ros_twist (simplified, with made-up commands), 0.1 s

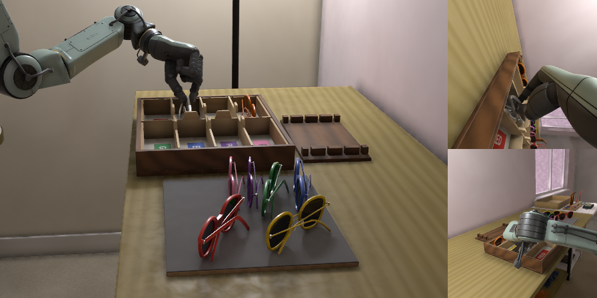R 574 135 71, 5 -71 -70, 98 -11 18, 0, tips 19 42 148, 22 63 150, 8 54 76, -14 52 67. Base. Camera 426 -1301 467, 15 93 -35, 99 -16 0

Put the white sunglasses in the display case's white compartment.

twist: {linear: {x: 0.000, y: 0.000, z: 0.000}, angular: {x: 0.00, y: 0.00, z: 0.00}}
gripper: {position: 0.000}
thumb: {thumb_x: 0.000, thumb_y: 0.000, thumb_z: 0.000}
index: {index_x: -0.003, index_y: 0.012, index_z: 0.015}
middle: {middle_x: 0.000, middle_y: 0.000, middle_z: 0.000}
ring: {ring_x: 0.000, ring_y: 0.000, ring_z: 0.000}
cmd_vel: {linear: {x: 0.000, y: 0.000}, angular: {z: 0.00}}
